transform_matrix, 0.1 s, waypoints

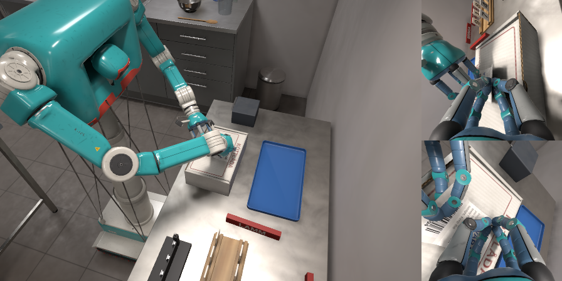R 504 39 109, 8 66 -74, 99 -14 -2, 6, tips 0 -10 123, 9 0 123, 0 10 123, -10 0 123. L 426 27 112, 61 -62 -49, -79 -54 -30, 0, tips 0 6 123, 6 0 124, 0 -7 123, -6 0 124. Base. Camera 641 -674 915, -19 66 -73, 96 27 0
right matrix: 0.115 0.990 0.083 0.504 0.734 -0.141 0.665 0.039 0.670 -0.016 -0.743 0.109; gripper: 0.006; thumb: 0.000 -0.010 0.123; index: 0.009 0.000 0.123; middle: 0.000 0.010 0.123; ring: -0.010 0.000 0.123
left matrix: 0.084 -0.787 0.612 0.426 -0.568 -0.542 -0.619 0.027 0.819 -0.296 -0.492 0.112; gripper: 0.000; thumb: 0.000 0.006 0.123; index: 0.006 0.000 0.124; middle: 0.000 -0.007 0.123; ring: -0.006 0.000 0.124
base: 0.000 0.000 0.000

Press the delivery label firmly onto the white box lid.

right matrix: 0.114 0.989 0.094 0.504 0.733 -0.147 0.664 0.039 0.671 -0.007 -0.742 0.103; gripper: 0.005; thumb: 0.000 -0.009 0.123; middle: 0.000 0.009 0.123; ring: -0.009 0.000 0.123
left gripper: 0.001; thumb: 0.000 -0.006 0.116; index: -0.011 -0.002 0.113; middle: -0.001 0.002 0.118; ring: 0.011 0.000 0.114
